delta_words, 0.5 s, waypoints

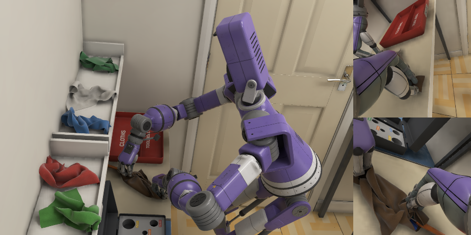R -85 1259 1288, 0 100 0, -48 0 -88, 0, tips 14 41 126, 22 51 126, 4 52 126, -13 47 122. L 63 1289 1204, 0 100 0, 55 0 -84, 6, tips 15 -35 124, 21 -55 125, 4 -57 125, -13 -51 122. Base. Camera 1305, 6 59 80, 100 -9 0

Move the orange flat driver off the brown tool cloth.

R right 2 down 8 near 4 tipaway 0t503523491i497486495m500493496r500500500 L down 1 tipnear 1 tipright 1 close 1t500500500i499500500m500500500r500500500 B500501500
